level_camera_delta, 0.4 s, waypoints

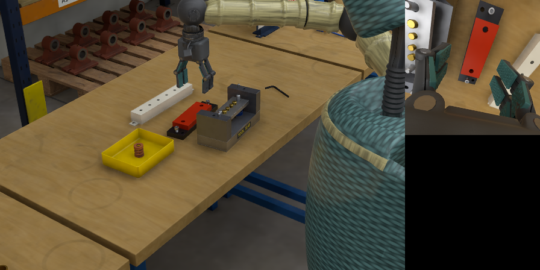R -47 912 1836, 0 100 -1, -87 1 49, 76. Base. Camera 1051, -1 51 86, 100 3 0

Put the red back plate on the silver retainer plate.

R488561508501500500500 B500500500
